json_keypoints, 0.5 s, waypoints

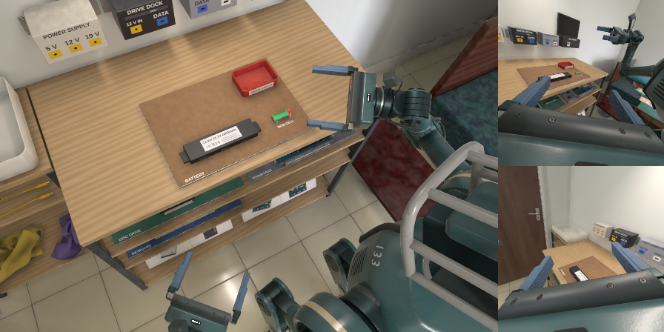R 445 -62 1132, 71 70 -7, 68 -66 33, 110. L 294 306 1017, 56 -82 -7, -83 -56 -3, 110. Base. Camera 162 379 1751, 33 -32 -89, -61 -79 6
{"right": {"points": [359.7, -146.6, 1140.2, 400.5, -19.8, 1110.6, 489.0, -105.0, 1153.0]}, "left": {"points": [226.0, 405.2, 1025.5, 239.8, 269.8, 1015.1, 347.2, 342.9, 1019.0]}, "base": [0.0, 0.0, 0.000]}

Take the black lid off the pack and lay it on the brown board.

{"right": {"points": [359.8, -146.5, 1140.2, 400.5, -19.6, 1110.6, 489.1, -104.8, 1153.0]}, "left": {"points": [225.9, 405.3, 1025.4, 239.8, 269.9, 1015.1, 347.2, 343.1, 1018.9]}, "base": [108.1, 63.7, -0.116]}
